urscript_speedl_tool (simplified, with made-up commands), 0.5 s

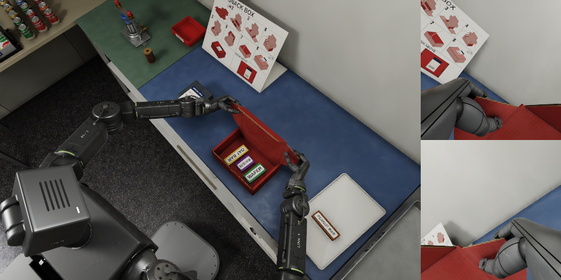R 168 945 388, -42 17 89, 91 11 41, 8, tips 13 28 104, 18 47 106, 3 50 105, -10 48 102, -24 50 92. L -4 946 581, 84 18 -51, -50 -12 -86, 6, tips 13 -29 105, 18 -48 106, 3 -48 105, -11 -46 103, -23 -50 92. Base. Camera 1979, -11 90 43, 99 12 0

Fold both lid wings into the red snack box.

right: speedl(in_tool([-0.003, -0.026, -0.008, -0.70, 0.06, 0.00]), a=5)
right: rq_move(255)
right: set_thumb([0.000, 0.014, -0.003])
right: set_index([-0.002, -0.009, -0.002])
right: set_middle([0.000, -0.006, -0.002])
right: set_ring([0.000, -0.006, -0.001])
right: set_little([0.000, 0.000, 0.001])
left: speedl(in_tool([-0.003, 0.026, -0.006, 0.70, 0.05, -0.02]), a=5)
left: rq_move(255)
left: set_thumb([0.004, -0.036, -0.015])
left: set_index([-0.002, 0.019, -0.007])
left: set_middle([0.000, 0.009, -0.004])
left: set_ring([0.001, 0.003, -0.002])
left: set_little([0.001, 0.005, -0.001])
set_base([0.000, 0.000, 0.000])
